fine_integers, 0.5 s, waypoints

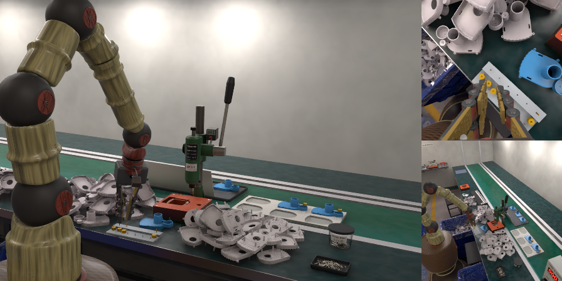R 452 86 68, 12 25 -96, 75 -66 -8, 17. Base. Camera -725 -763 596, 89 42 -20, 43 -90 3
45189,8561,6776,-26841,-12009,-3236,1732,0,0,0

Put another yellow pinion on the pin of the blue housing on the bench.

44921,8642,3182,-25996,-13918,-4251,1732,-9,4,2
